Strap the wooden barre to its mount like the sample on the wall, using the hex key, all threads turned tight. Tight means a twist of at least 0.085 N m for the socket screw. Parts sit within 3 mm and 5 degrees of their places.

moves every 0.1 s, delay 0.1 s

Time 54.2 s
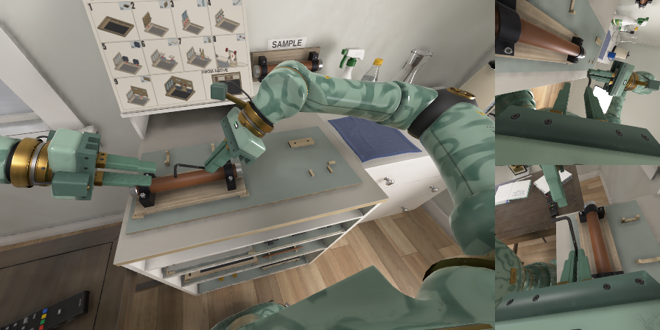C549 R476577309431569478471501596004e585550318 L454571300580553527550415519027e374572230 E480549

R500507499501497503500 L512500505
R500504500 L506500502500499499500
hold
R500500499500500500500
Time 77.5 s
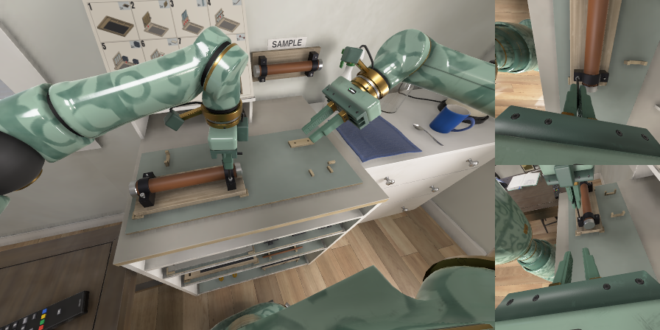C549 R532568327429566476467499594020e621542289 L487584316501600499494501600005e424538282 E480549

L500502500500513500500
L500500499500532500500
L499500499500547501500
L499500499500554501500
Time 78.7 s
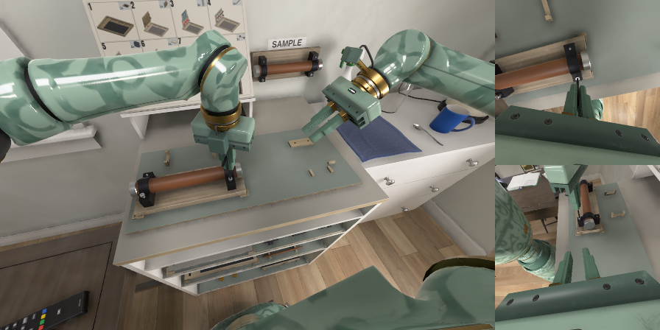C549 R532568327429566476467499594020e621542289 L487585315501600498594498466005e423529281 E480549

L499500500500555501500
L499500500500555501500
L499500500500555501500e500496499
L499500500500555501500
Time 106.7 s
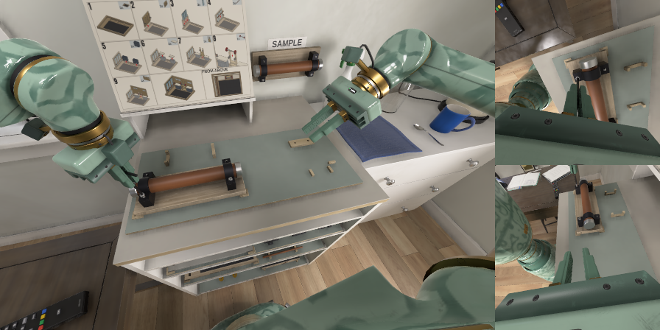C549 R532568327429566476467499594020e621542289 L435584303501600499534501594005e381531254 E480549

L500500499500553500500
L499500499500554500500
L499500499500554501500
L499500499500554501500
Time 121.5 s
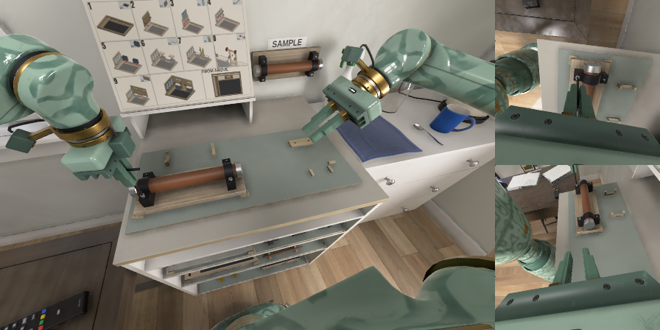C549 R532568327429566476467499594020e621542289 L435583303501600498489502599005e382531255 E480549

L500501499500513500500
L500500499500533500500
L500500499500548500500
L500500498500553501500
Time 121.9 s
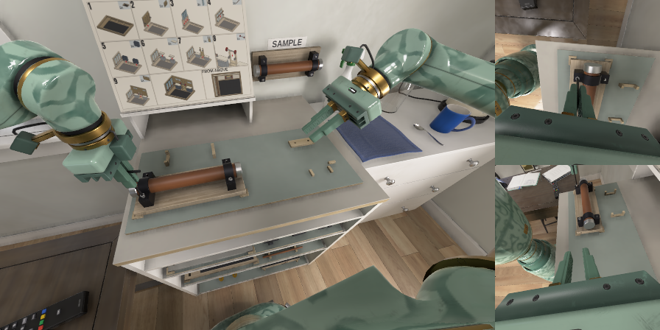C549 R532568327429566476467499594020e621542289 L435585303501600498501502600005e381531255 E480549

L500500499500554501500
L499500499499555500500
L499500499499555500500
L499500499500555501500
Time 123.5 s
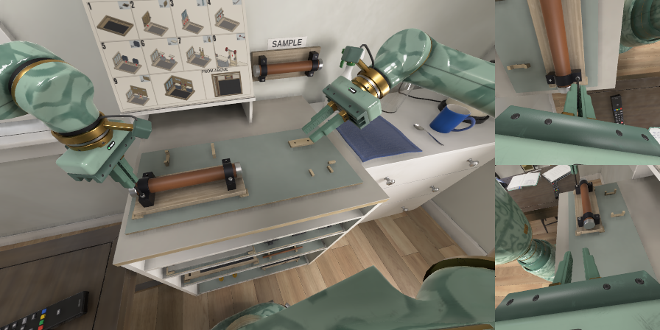C549 R532568327429566476467499594020e621542289 L434585303501600499480499402005e383518253 E480549

L500500500500551500500
L500500500500532500500
hold
L500500500500502501500
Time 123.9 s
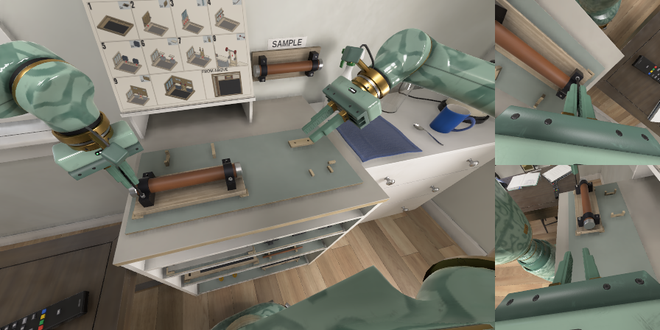C549 R532568327429566476467499594020e621542289 L434585303501600499422500437005e384516253 E480549

hold
L499499499
L499495499
L499492500500497500500
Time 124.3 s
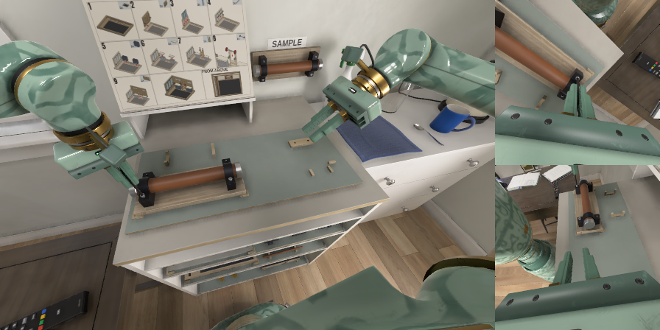C549 R532568327429566476467499594020e621542289 L434585303501600499421500439005e384516253 E480549

L499493499500477500500
L500497499500456500500
L500500499500447500500
L500500499501446500500
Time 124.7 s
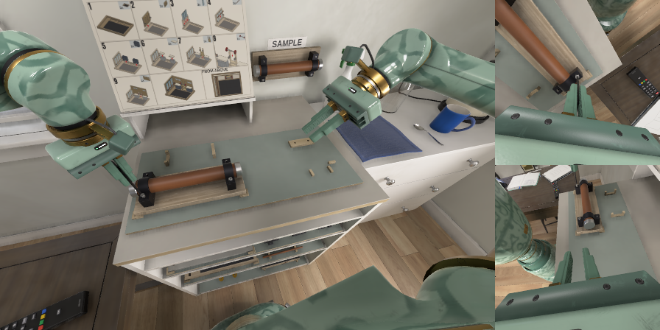C549 R532568327429566476467499594020e621542289 L434582303501600498446499416005e384516253 E480549

L500499499501445500500
L500499498501445499500
L500500499501445500500e499502500
L501500499500446500500
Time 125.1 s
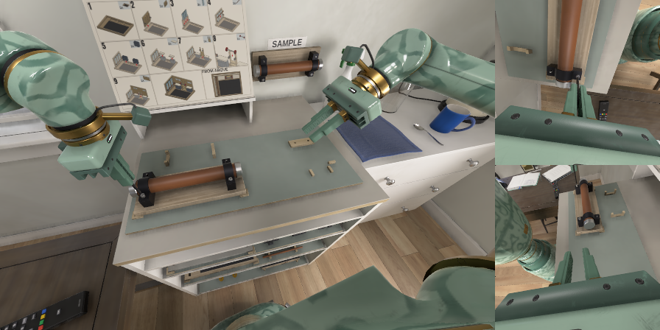C549 R532568327429566476467499594020e621542289 L434582303501600499526498403005e383518252 E480549

L501500499500446500500
L501500499501445500500
L501499499501445500500
L501499499501445500500
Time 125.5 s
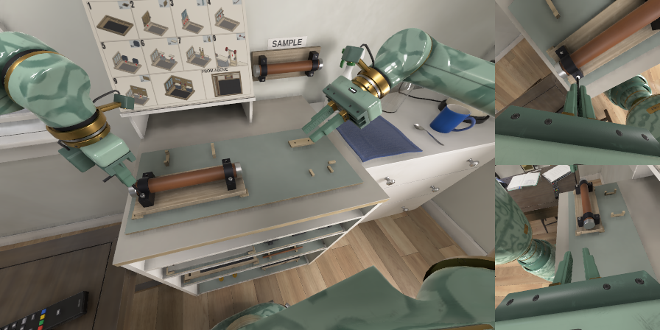C549 R532568327429566476467499594020e621542289 L434583303500600498589499454005e383520253 E480549

L501500500501445500500
L501500499500445499500
L500499500500445499500
L500499500500445500500
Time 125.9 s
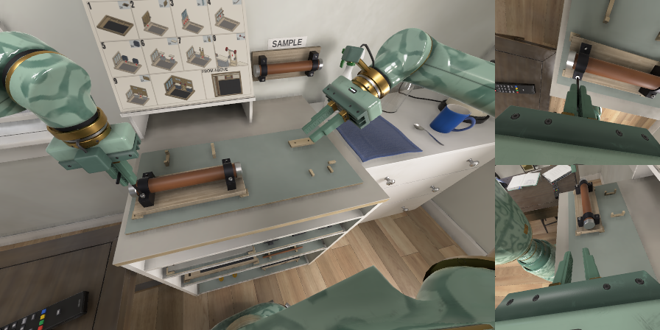C549 R532568327429566476467499594020e621542289 L435582303501600499593500535005e382523253 E480549

L501500500500445500500
L501501500501445500500
L500501500501445500500
L500501500500448500500
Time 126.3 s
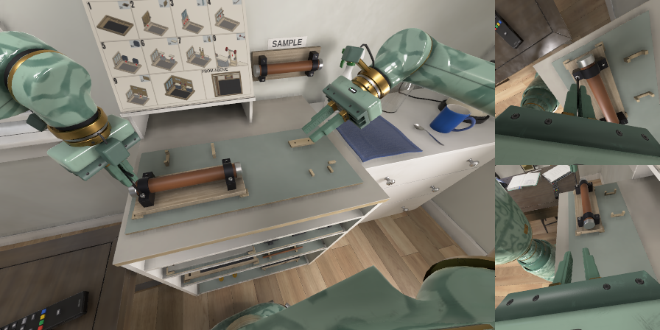C549 R532568327429566476467499594020e621542289 L435583303501600499536501593005e382527254 E480549

L501504500500461500500
L501506500500477500500
L500504500500495500500
L500501499500513500500
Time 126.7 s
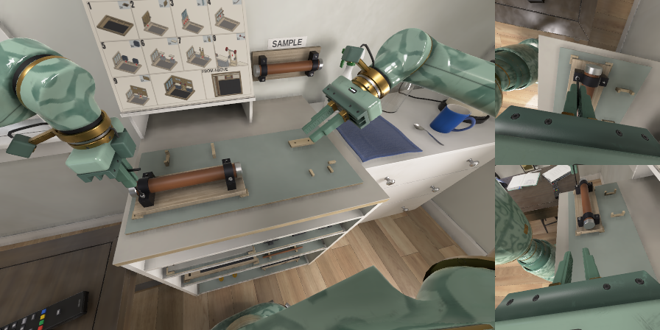C549 R532568327429566476467499594020e621542289 L435584303500600498480502598005e382531255 E480549

L500500499500533500500
L500500499500547500500
L500500498500553500500
L499500498500555501500
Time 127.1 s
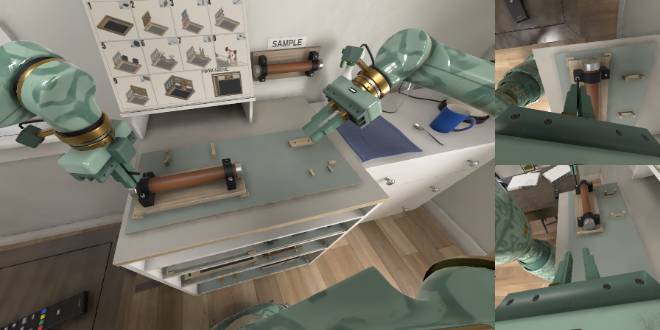C549 R532568327429566476467499594020e621542289 L435585303501600498521501598005e381529255 E480549

L499500499499555501500
L499500499499555501500
L499500499500555500500
L499500499500555500500
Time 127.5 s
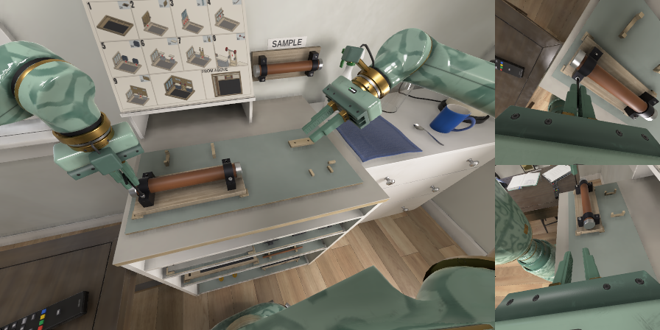C549 R532568327429566476467499594020e621542289 L435585303501600498587500550005e382525254 E480549

L499500499500555501500
L499500500499555501500
L499500500499555501500
L499500500500555500500
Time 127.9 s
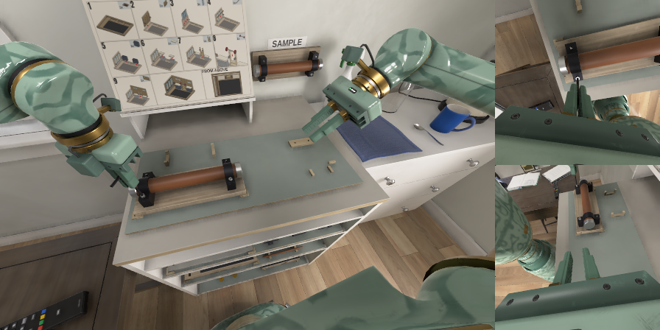C549 R532568327429566476467499594020e621542289 L434585303501600498595499469005e382522253 E480549

L499500500500555500500
L499500500500555501500
L499500500500555501500
L499500500499555501500
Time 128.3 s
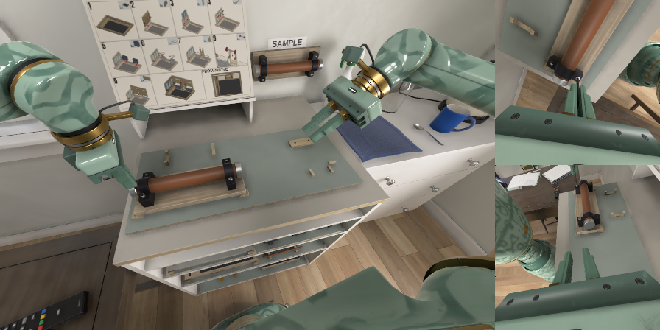C549 R532568327429566476467499594020e621542289 L434585303501600499550498414005e383519253 E480549

L500500500499555501500
L500500500500552501500
L500500500500539501500
L500500500500526500500
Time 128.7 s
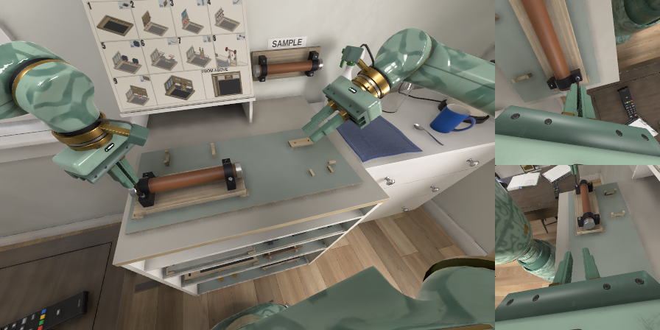C549 R532568327429566476467499594020e621542289 L434585303501600499461499408005e384517253 E480549

L500500500500520500500
L500500500500518500500
L500500500500518501500
L500500500500517501500
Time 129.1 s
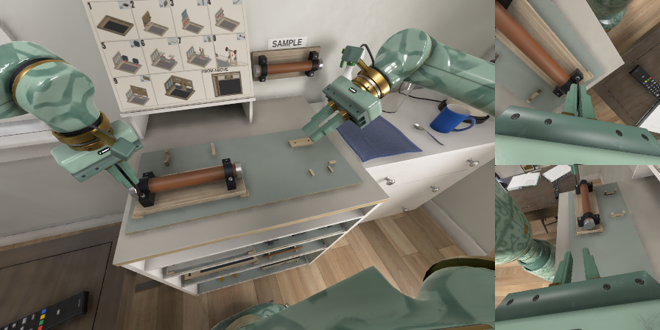C549 R532568327429566476467499594020e621542289 L434585303501600499434500424005e384516253 E480549

L499500500500510500500
hold
L499500500500500500500
hold
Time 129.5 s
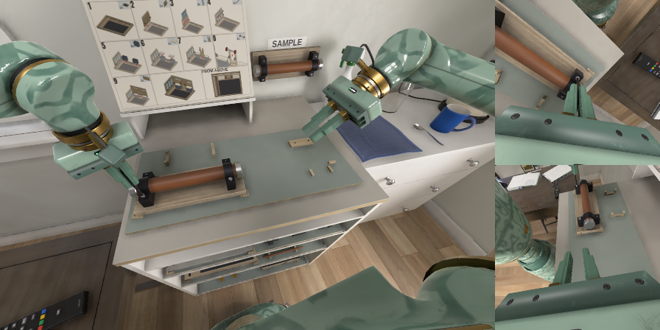C549 R532568327429566476467499594020e621542289 L434585303501600499421500439005e384516253 E480549

L500499499
L500495499
L500492499500497500500
L499494499500478500500
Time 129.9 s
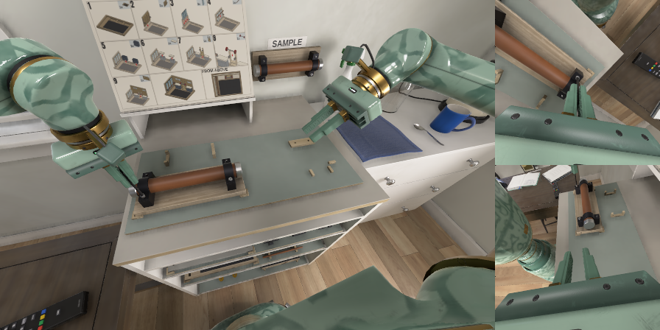C549 R532568327429566476467499594020e621542289 L434584303501600499421500438005e384515253 E480549

L499497500500456500500
L500499500500447500500e500502501
L500500499501446500500
L500500498501446500500
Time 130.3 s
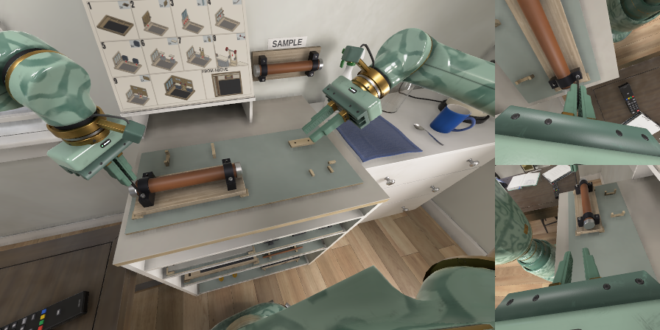C549 R532568327429566476467499594020e621542289 L434583303501600498474498403005e384516253 E480549

L500499498501445500500
L501499499501445500500
L501500499500445499500
L501500499500445499500
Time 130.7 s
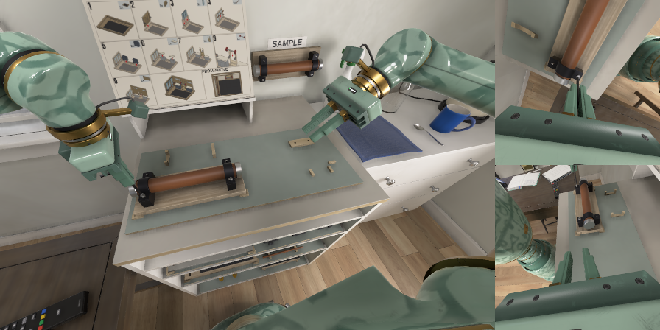C549 R532568327429566476467499594020e621542289 L434583303501600499554499416005e383518253 E480549

L500500498500445500500
L501499499501445500500e499503500
L501500499501445500500
L501500499500445500500
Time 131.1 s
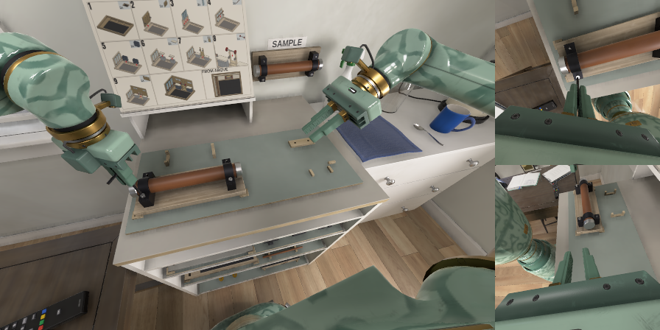C549 R532568327429566476467499594020e621543289 L434583303501600499599499484005e382521253 E480549

L501500500500445500500
L501499500500445500500
L501499500501445500500
L500500500501445500500
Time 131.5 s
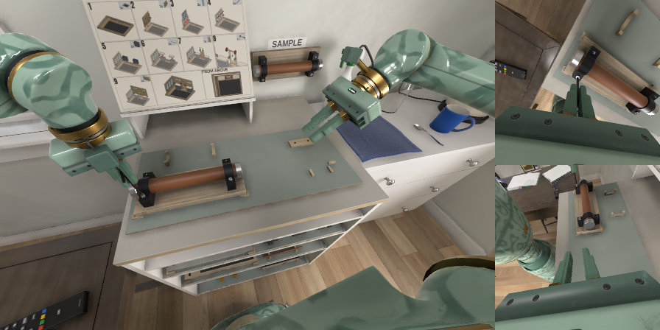C549 R532568327429566476467499594020e621542289 L435583303501600498584500554005e382524254 E480549

L500501500500445500500
L501500500500445500500
L501501500500447500500
L500504500501460500500
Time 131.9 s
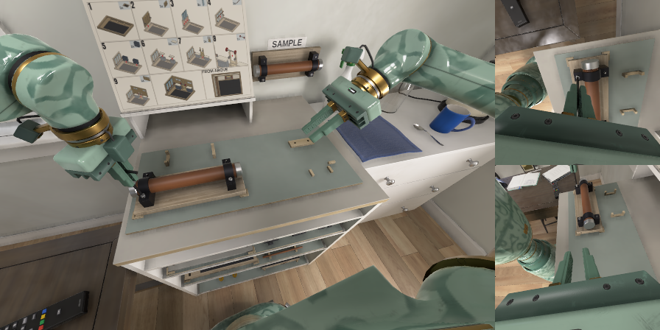C549 R532568327429566476467499594020e621542289 L435583303500600498506502600005e382528254 E480549

L500506500501477500500
L500504499500496500500
L500502499500513500500
L500500499499532500500
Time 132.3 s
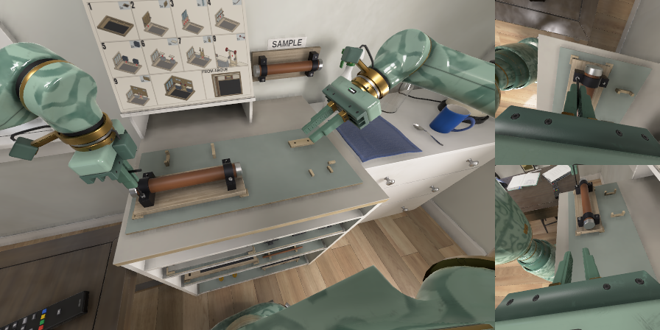C549 R532568327429566476467499594020e621542289 L435585303500600499479501598005e382531255 E480549

L500500499499547500500
L500500499499554500500
L499500498500555500500
L499500498500555500500
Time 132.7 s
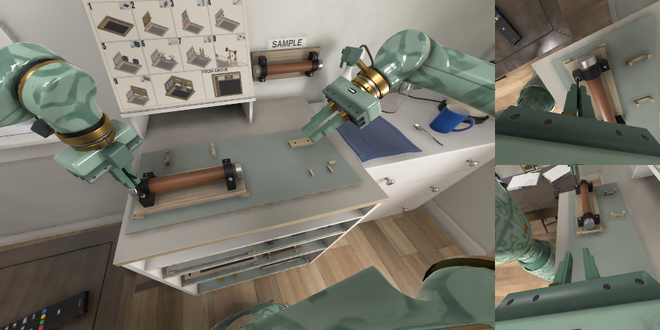C549 R532568327429566476467499594020e621542289 L435585303501600498550501586005e382528254 E480549

L499500499500555501500
L499500499499555501500
L499500499499555501500
L499500499500555500500
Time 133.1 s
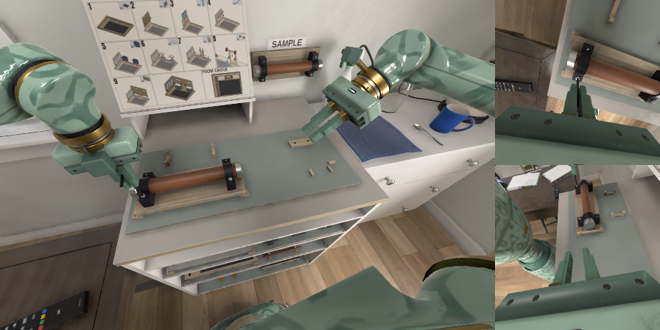C549 R532568327429566476467499594020e621542289 L435585303501600498598499521005e382524254 E480549

L499500499500555500500
L499500500499555501500
L499500500499555501500
L499500500500555500500
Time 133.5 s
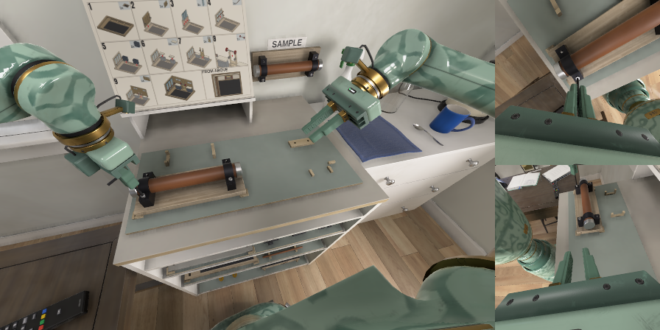C549 R532568327429566476467499594020e621542289 L434585303501600498581498441005e382521253 E480549

L499500500500555500500
L499500500500555501500
L500500500500555501500
L500500500499555501500
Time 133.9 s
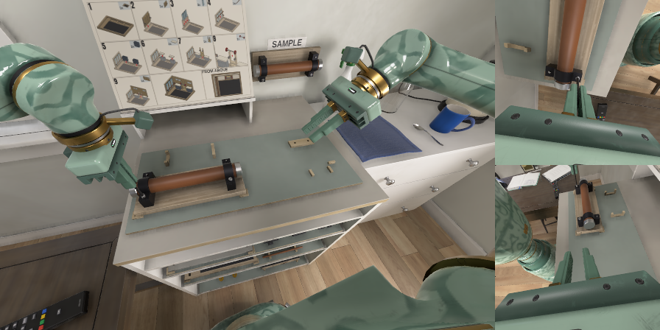C549 R532568327429566476467499594020e621542289 L434585303501600499510499401005e383519253 E480549

L500500500499555501500
L500500500500555500500
L500500500500551500500
L500500500500532500500
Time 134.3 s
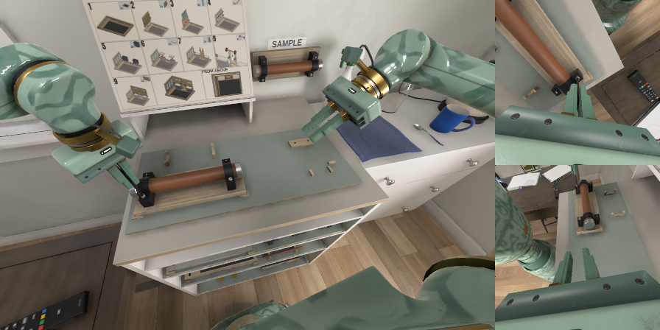C549 R532568327429566476467499594020e621542289 L434585303501600499441500419005e384516253 E480549

hold
hold
L500500500500500501500
hold
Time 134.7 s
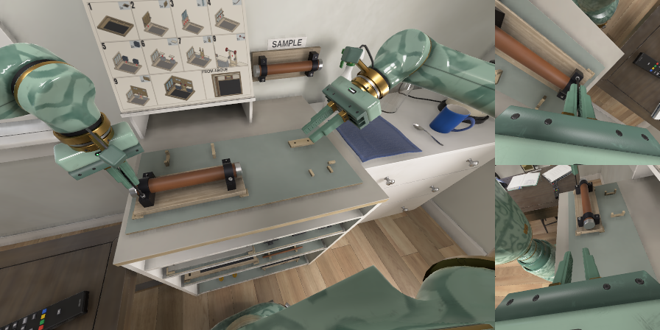C549 R532568327429566476467499594020e621542289 L434585303501600499421500439005e384516253 E480549

L499500500500500500500
hold
hold
L500495499
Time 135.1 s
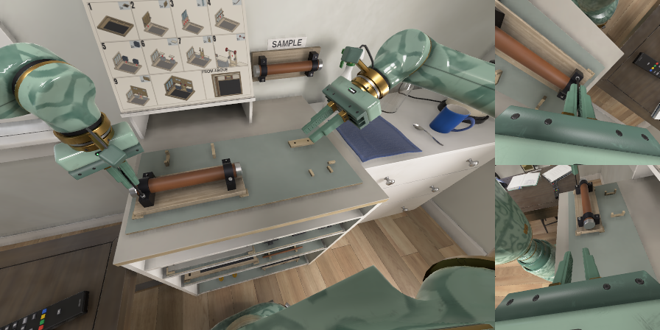C549 R532568327429566476467499594020e621542289 L434585304501600498421500439005e384516253 E480549

L500492499500497501500
L500493499500478500500
L500497499500456500500
L499500499501447500500e499501499
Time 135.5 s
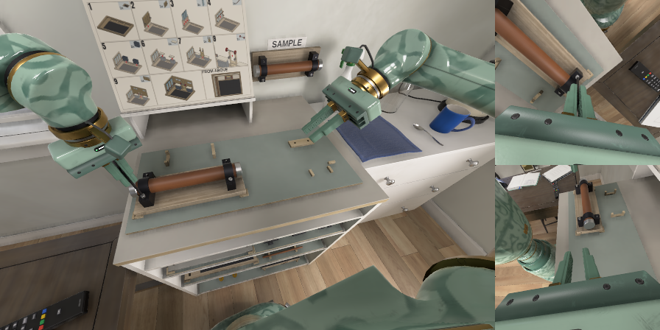C549 R532568327429566476467499594020e621542289 L434583303501600498430499428005e384515253 E480549

L500500499501446500500
L500499499501445499500
L500499499501445499500
L500500498500445500500
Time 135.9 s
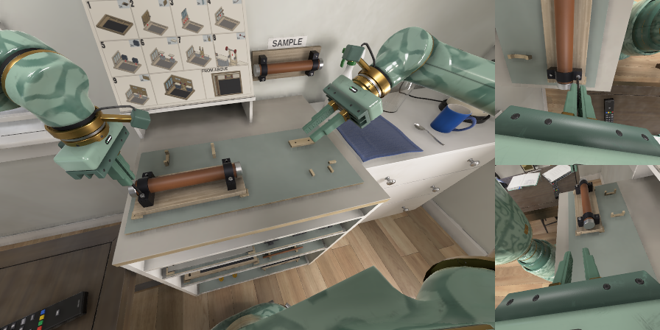C549 R532568326429566476467499594020e621542288 L434582303501600499505499400005e384515252 E480549

L501500499500445500500
L501500499500445500500
L501500499501445500500
L501499499501445500500
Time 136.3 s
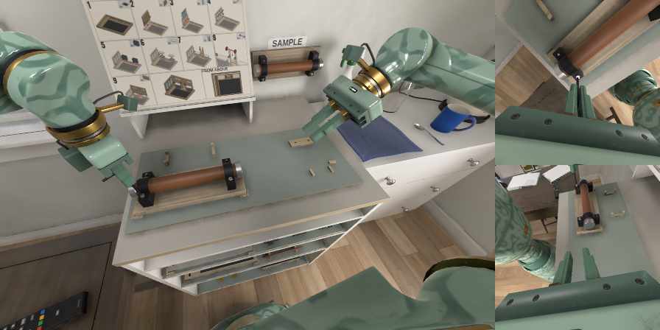C549 R532568327429566476467499594020e621542289 L434583303501600498584498445005e383518253 E480549

L501499499500445500500
L500499500500445500500
L501500499501445500500
L501500499501445500500
